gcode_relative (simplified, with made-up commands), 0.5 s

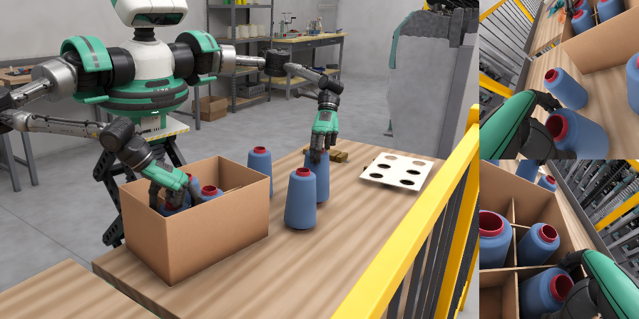R 506 -234 155, 0 0 -100, 64 77 0, 70, tips 15 3 124, 24 88 125, 7 87 126, -10 43 55, -22 42 51. L 536 276 170, 0 0 -100, -48 88 0, 67, tips 15 -6 125, 24 -89 126, 6 -89 125, -10 -42 56, -22 -41 51. Base. Camera 1183 -674 597, -67 64 -37, 69 72 0

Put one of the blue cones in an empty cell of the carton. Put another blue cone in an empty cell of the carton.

T1 G91 G1 X1.4 Y1.5 Z36.1 A0.0 B-0.1 C-1.0 S85.0
T1 M100 (thumb) 0.0 -7.9 -0.2
T1 M100 (index) 0.2 8.3 0.0
T1 M100 (middle) 0.2 8.2 0.3
T1 M100 (ring) 0.1 -1.3 2.2
T2 G91 G1 X-3.2 Y-28.9 Z102.8 A0.0 B-0.1 C1.9 S52.7
T2 M100 (thumb) -1.0 0.6 0.0
T2 M100 (ring) -0.9 -0.7 -0.5
